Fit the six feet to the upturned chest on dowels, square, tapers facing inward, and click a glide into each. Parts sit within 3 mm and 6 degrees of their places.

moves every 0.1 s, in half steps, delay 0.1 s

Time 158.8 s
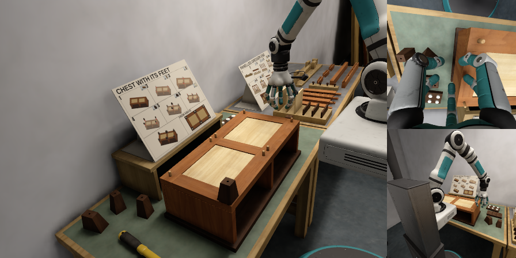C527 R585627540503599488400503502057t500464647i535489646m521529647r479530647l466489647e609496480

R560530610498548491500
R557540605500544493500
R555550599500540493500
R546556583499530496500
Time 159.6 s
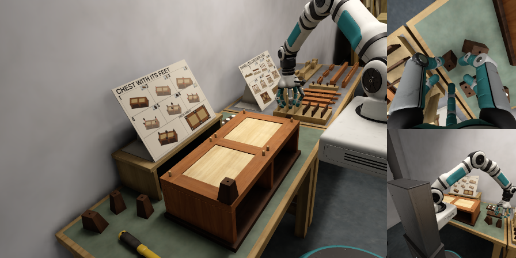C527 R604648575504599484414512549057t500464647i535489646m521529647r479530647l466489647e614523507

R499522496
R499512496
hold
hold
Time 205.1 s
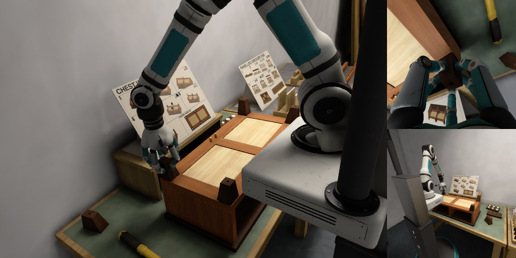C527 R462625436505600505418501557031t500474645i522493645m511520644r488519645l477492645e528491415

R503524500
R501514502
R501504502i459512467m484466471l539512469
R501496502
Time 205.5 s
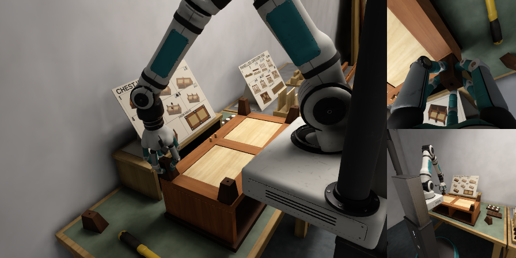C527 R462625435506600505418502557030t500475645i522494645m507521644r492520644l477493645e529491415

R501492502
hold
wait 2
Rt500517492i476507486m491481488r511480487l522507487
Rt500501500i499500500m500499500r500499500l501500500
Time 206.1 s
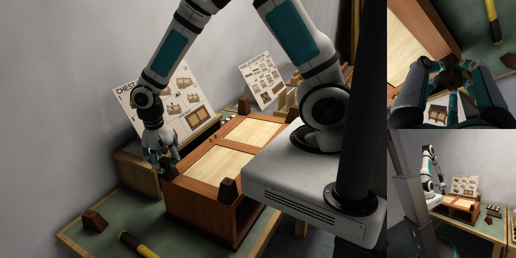C527 R462625435506600505418502557030t500474645i523494646m506521644r492520645l477493645e529491415

Rt500499500i501500500m500501500r499500500l499500500
Rm501500500r499500500
Rt500500499m501500499r499500499l500500499
Ri500500499m501501499r499501499l500500499
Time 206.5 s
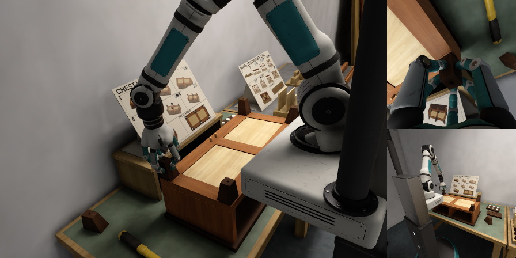C527 R462625436505600505418501557036t500471645i526493645m508523644r490523645l474492645e529491415

Rt500499499i501499499m502502500r498502500l498499500
Rt500499499i502499499l498499500
Rt500499499
Ri501500500
R503490500t500499501i503499501m504502501r496502501l498499501
R503478500i503498501m507502502r494503501l498499501
R502460499500498500500t500495502i507497501m510505502r491505501l494498501
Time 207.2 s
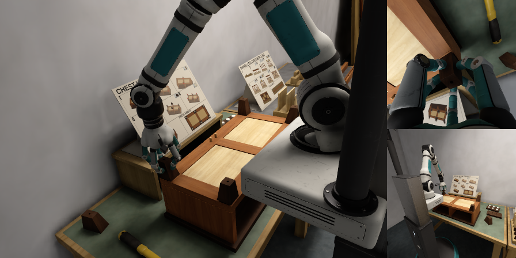C527 R462623436505600505418501557039t500470645i528492645m510524644r488524645l472491646e531490415

R499444498500494500500t500491501i509496501m510507502r491507501l491497501
R480446497500484500500t500488501i511496501m510509501r491509501l489496501
R456460495499474498500t500488500i511496500m509509500r492509500l489496500
R428480491498460497500t500493500m506507500l492497500
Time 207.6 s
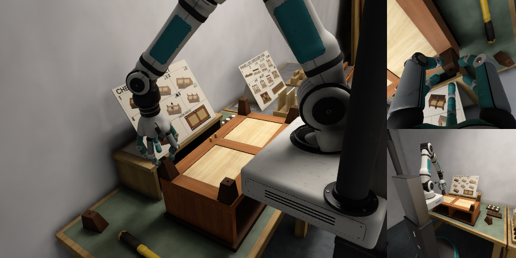C527 R457612435505600505412502547066t500458647i539488647m523533646r477533647l462488647e533489413

R409502489499444496500r497504500
R402516486500434497500t500499500
R406522488499432498500
R413526488498432497500
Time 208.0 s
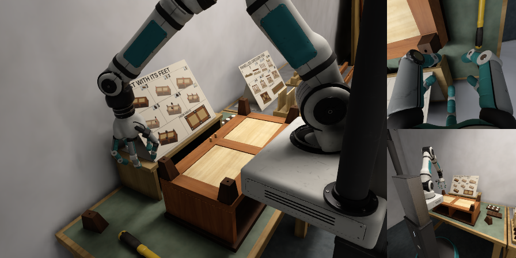C527 R438614432505600507401505509074t500455646i543486646m526537646r474536646l457486647e518498414

R417528490498432497500
R419530489499430496500
R419534489499430496500
R419540489499432496500
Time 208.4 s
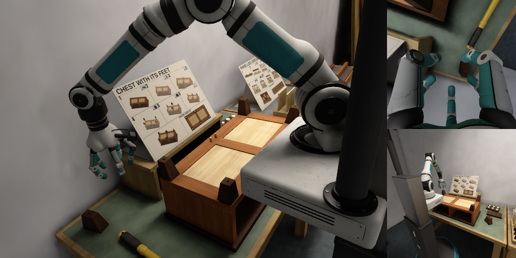C527 R419621430506599508410509457075t500454646i543486646m526537646r474537646l457486647e503512413

R419546489498432497500
R420556490498432497500
R423570491500436497500
R436576491500450497500
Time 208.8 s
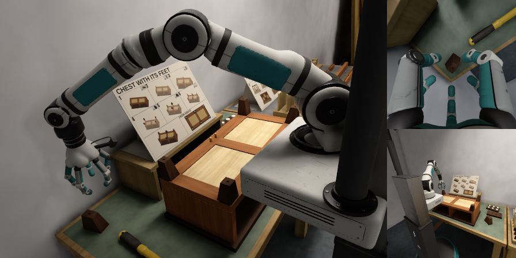C527 R401633428506599510443511418075t500454646i543486646m526537646r474537646l457486647e489533412

R458572494499468498500
R480560497498484501500
R494548499
R500534500501500502500
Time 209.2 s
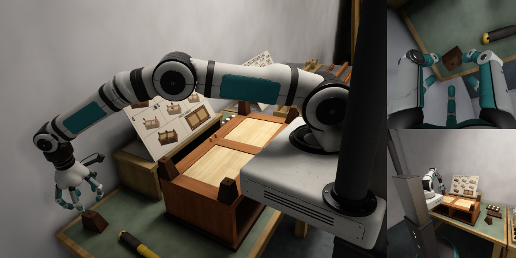C527 R392648426505599510462511408075t500454646i543486646m526537646r474537646l457486647e484549412

R503522500501500502500
R504512499
hold
hold
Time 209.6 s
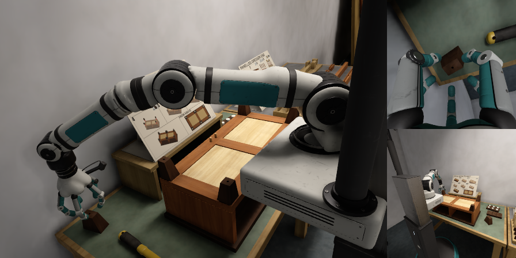C527 R392653426505599511462512408075t500454646i543486646m526537646r474537646l457486647e483551412

hold
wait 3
R503514500
R501532502
R501542502
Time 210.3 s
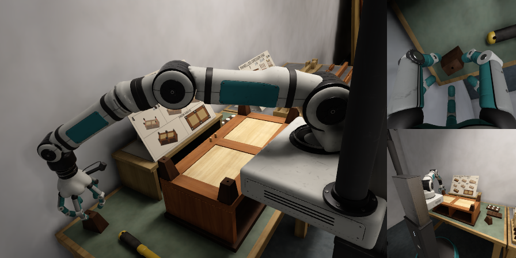C527 R392655426505599511462512408075t500454646i543486646m526537646r474537646l457486647e483554412

R501540502
R504538499
R504532499t500502500i499500500m500499500r501499500l502501500
R503522500t500505500i496501500m498496500r503496500l505502500
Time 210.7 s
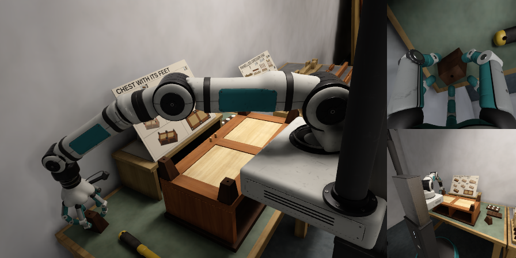C527 R392664426505599511462512408075t500454646i543486646m526537646r474537646l457486647e482561412

R503512500
R503504500t500505500i496501500m497496500r503496500l505501500
Rt500505500i496501500m497497500r503496500l505501500
Rt500505500i496501500m497497500r503496500l505501500
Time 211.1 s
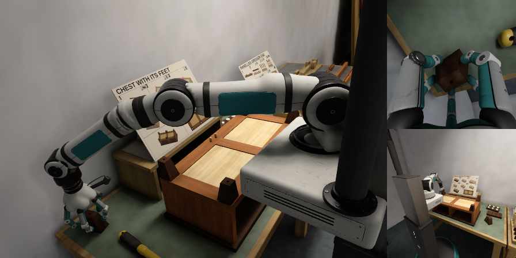C527 R392667426505599511462512408064t500460646i539487646m524533646r477533646l462488647e482563412

Rt500505500i496501500m497497500r503496500l505502500
Rt500505500i501500500m498496500r503496500l500500499
Rt500505500m498496500r503496500l500500499
Rt500505500m498496500r503496500
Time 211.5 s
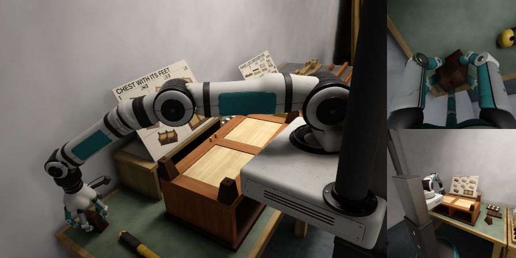C527 R392667427505599511462512408053t500466646i539487647m521529646r480528646l464488647e482563412

Rt500505500m497497500r503496500
Rt500505500m497497500r503496500l500500501
Rt500505500m497497500r503496500l500500501
Rt500505500m498496500r503496500l500500501
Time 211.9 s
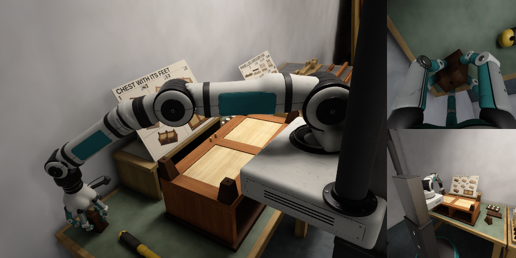C527 R392667426505599511462512408042t500473647i539487646m518525646r483523647l463488647e482563412

Rt500499500m498496500r500499500l500500499
Rm498496500l500500499
Rt500505498i494502499m497496498r504494497l508502498
Rt500515494i483506495m491488493r511485492l519506494
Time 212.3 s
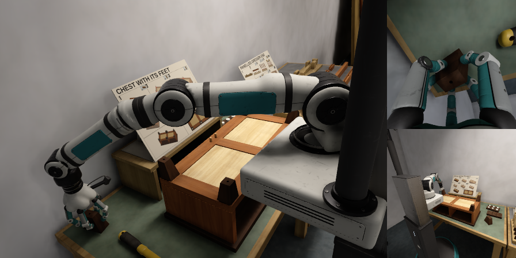C527 R392667426505599511462512408038t500473647i538488646m516522646r485522646l465489646e482563412

Rt500522489i473509488m485480486r516477484l528509487
Rt500523488i471509487m485478485r516475483l529509486
R503496500i471508487m488479486
R503488500i472507487m491479487r511475485l528507486
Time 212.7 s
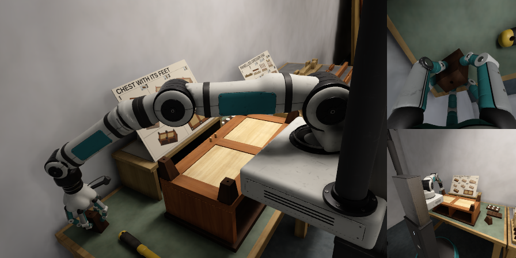C527 R392667427505599511462512408033t500475646i537489646m512521645r489521645l466490646e482563412

R503480500
R504468499m492478487r510475485l529507486
R504460499
R503458500m493478487r509474485
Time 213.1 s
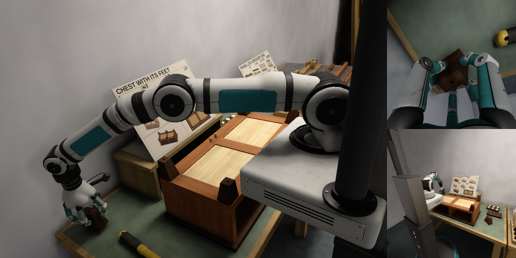C527 R392661426504599511462512408032t500475646i537489646m512521645r489521645l467490646e482558412

R503464500
R503478500i471507487m494478488r508474485
hold
Rm495478488r507474485
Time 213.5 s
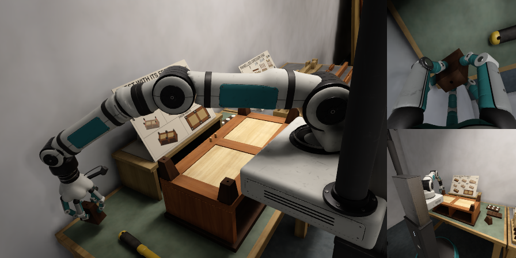C527 R392657426505599511462512408032t500475646i536489646m512521645r489521645l467490646e483555412

hold
R503494500r506474485l529507485
R504482499500502500500m496477488r505474486
R506464501500506500500
R511436502498512501500
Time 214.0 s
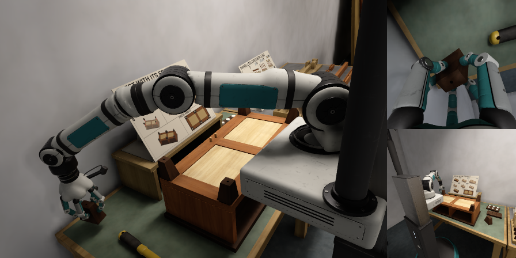C527 R392654426505599511460512409032t500475646i536489646m512521645r489521645l467490646e483552412

R519410506500518503500i471508486m497477489r504474486
R536394511500526503500
R554390515498532501500m498477489r503473486l530507485
R568396521498536501500
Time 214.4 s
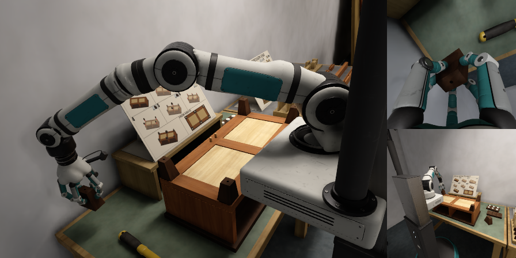C527 R399633428505599509444510418032t500475646i536489646m512520645r488521645l467490646e490531413

R581406527498540501500m499477490r502473487
R591416531497544500500
R599426535497546500500
R603438543497546500500
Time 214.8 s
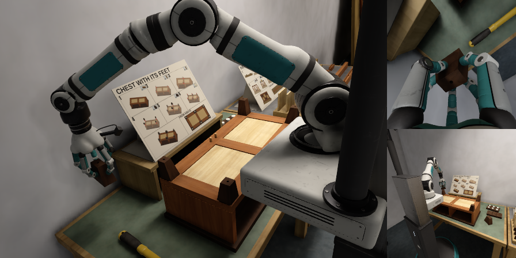C527 R415617434505600506423508436032t500475646i536489646m512520645r488520646l467489646e506509416

R606446548497548500500i470508486m501477490r501473487
R607454552499550498500
R606460558499550498500
R605466563499550498500
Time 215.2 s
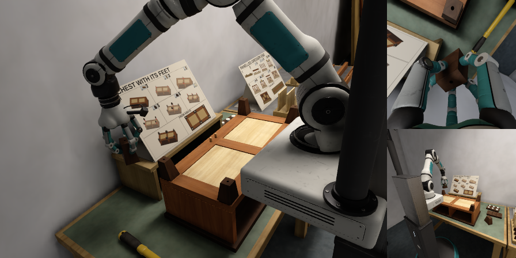C527 R438606444506600502405507468032t500474647i536489646m512520645r488520646l467489646e523495419

R606470568499550498500i470508485m502477490r500473487l530509484
R604474572498550497500
R601476574499548496500
R598480579499546496500
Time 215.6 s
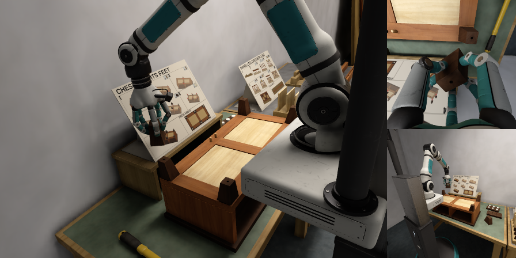C527 R460600459507600498400507506033t500474647i536489646m513520645r488520646l467489646e538488422

R594484582499544496500
R592490586499542496500t500523487m503477490r499474488l530508484
R590496590500540497500
R586508590502534496500
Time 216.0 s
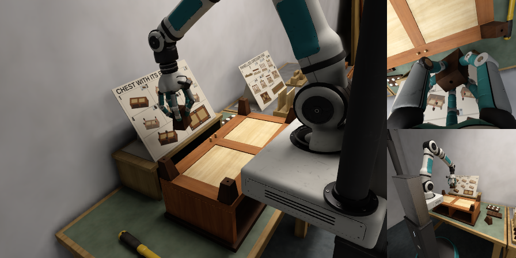C527 R483597480508599494409510541033t500474646i536489646m513520645r488520646l467489646e546486426

R579520588502530496500
R562538576500524497500
R546550558500518497500
R528554534500510497500i469507485m503478490l531507484
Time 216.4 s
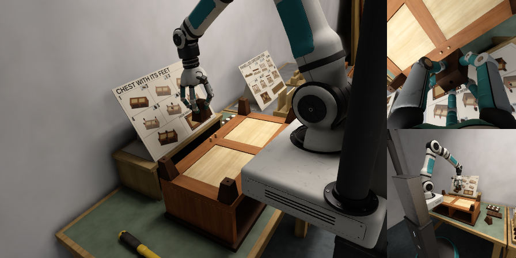C527 R496604495509599492418512556033t500474646i536488646m513520645r488520646l467489646e546489435

R512548513
R505534504
R502520499
R502512499
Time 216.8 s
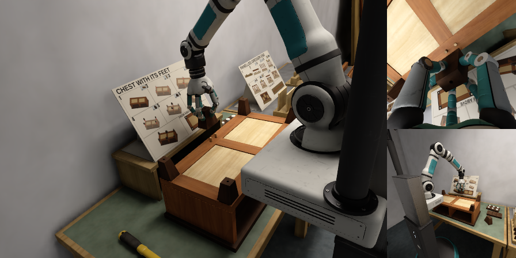C527 R498614499510599492420512559033t500474647i536488646m513520645r488520646l467489646e543491439

R502506499
R502502499
hold
hold
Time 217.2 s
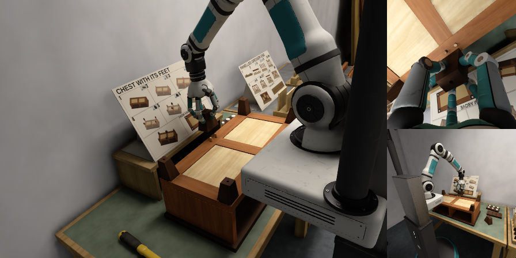C527 R498615498510599492420512559033t500474647i536488646m513520645r488520646l467489646e543492439

Ri469507485m503479491r499475489
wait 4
R507502490501500502500
R513508480i468506484l532506483
R515510471
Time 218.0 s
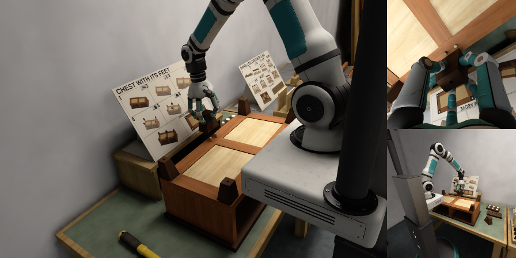C527 R499616496509599493420512559033t500474646i536488646m513520645r488520646l467489646e544491438

R517510467
R515510474i469506485r499476489
R510510483
R506510491
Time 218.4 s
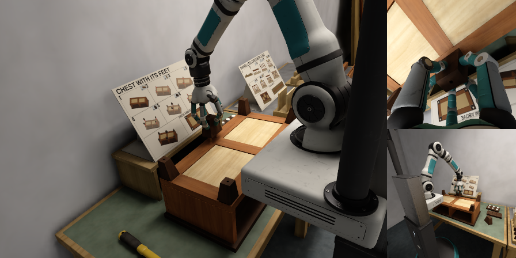C527 R502619491509599493420511559033t500474647i536488646m513520645r488520646l467489646e545490436

R503508498
R503508500m503480492
R503508500
R502506499503500500500
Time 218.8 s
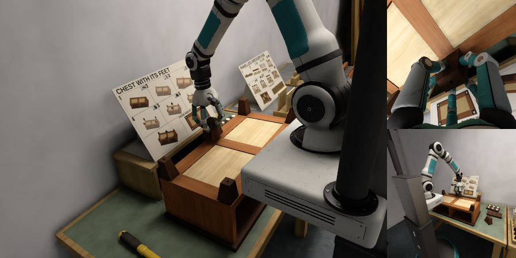C527 R502621491509599493420511559033t500474647i536488646m513520645r488520646l467489646e544490437

R502506499
R503504500500500500500i469505485r498476490l531505484
hold
hold
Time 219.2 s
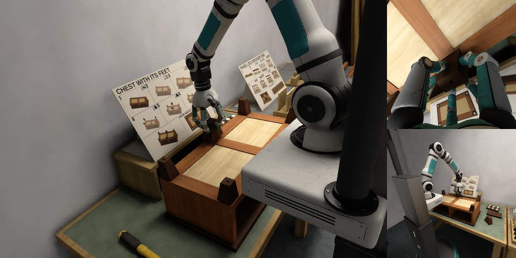C527 R502622491509599494420511559033t500474647i536488646m513520645r488520646l467489646e544490437

R503514500t500536474i458510474m495471483r506468480l542509473
R503524500t500539471i455511470m492468480r509465477l545511469
R502530499t500535475i454511469r509464476l545511468
R502536499t500533478i458514473m478468470r523466467l543514471
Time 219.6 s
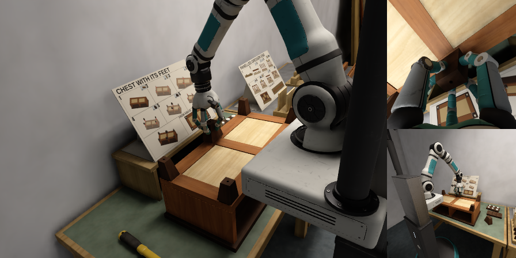C527 R502624491509599494420511559032t500474646i536488645m513520645r488520645l467489646e543491438

R503540500
R503542500
R503542500
R503540500
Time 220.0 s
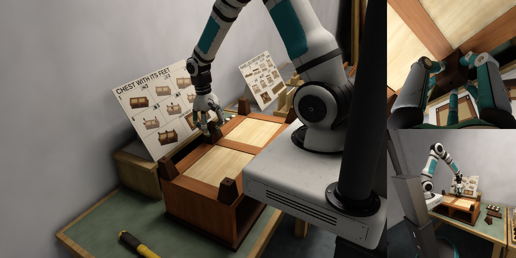C527 R502625491510599494420511559029t500475646i537489645m508520643r494520644l467490645e542492439

R502538499m484468472r516466470
R502532499
R503520500
R503508500
R503500500
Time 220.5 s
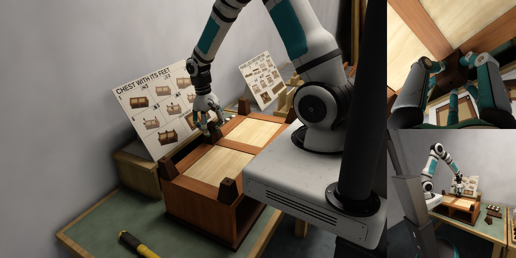C527 R502625490510599493420512559030t500475646i537489645m507521643r494521644l467490645e542492439

R501494502
R500492500
hold
hold
